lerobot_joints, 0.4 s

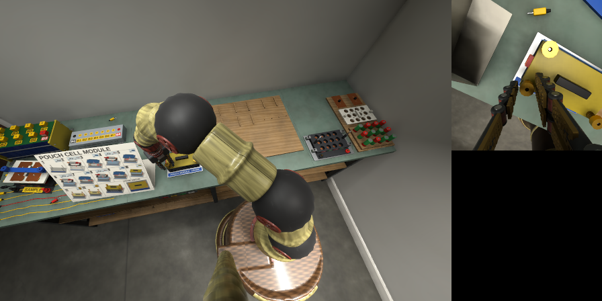R joints -51 25 35 83 0 37 -166, 407 463 98, 0 0 -100, 60 -80 0, 31. Torso joints 272. Camera 39 192 942, 45 -5 -89, -9 -100 0
{"j1.pos": -50.7, "j2.pos": 24.6, "j3.pos": 35.0, "j4.pos": 83.1, "j5.pos": 0.4, "j6.pos": 36.8, "j7.pos": -166.4, "grip.pos": 23, "t1.pos": 271.5}

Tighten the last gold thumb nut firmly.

{"j1.pos": -50.8, "j2.pos": 24.7, "j3.pos": 35.0, "j4.pos": 83.1, "j5.pos": 0.3, "j6.pos": 36.8, "j7.pos": -166.4, "grip.pos": 13, "t1.pos": 271.5}
